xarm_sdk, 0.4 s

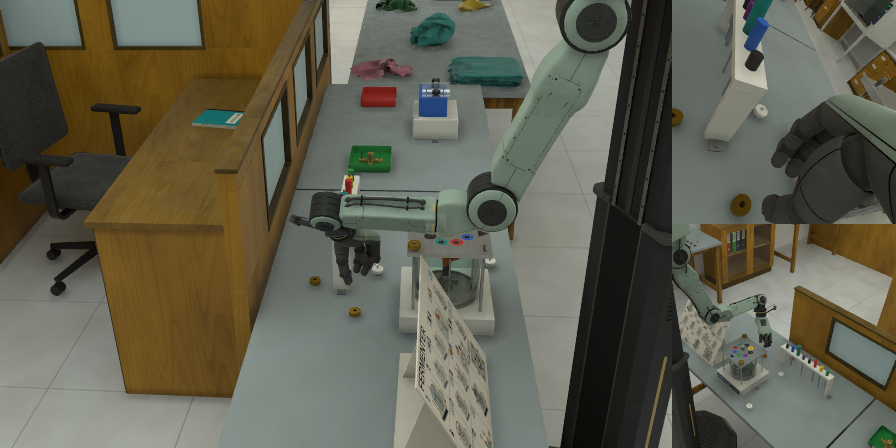R 434 -303 124, 0 -1 -100, -79 -61 1, 31, tips 20 31 149, 31 81 150, 8 81 149, -13 49 80. Base. Camera 908 1222 1151, -24 -84 -49, -96 29 -3
arm.set_servo_cartesian([433.6, -303.3, 124.0, 179.6, -0.1, -52.6])
arm.set_gripper_position(225)
arm.move_thumb(19.6, 31.2, 148.8)
arm.move_index(30.6, 80.9, 149.8)
arm.move_middle(8.4, 80.8, 149.4)
arm.move_ring(-13.5, 48.6, 79.7)
base.move(0.0, 0.0, 0.0)

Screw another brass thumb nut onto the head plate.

arm.set_servo_cartesian([436.4, -302.0, 84.1, 179.8, -0.1, -61.9])
arm.set_gripper_position(306)
arm.move_thumb(19.6, 26.0, 148.8)
arm.move_index(30.6, 86.1, 149.8)
arm.move_middle(8.4, 86.8, 149.4)
arm.move_ring(-13.5, 48.6, 79.8)
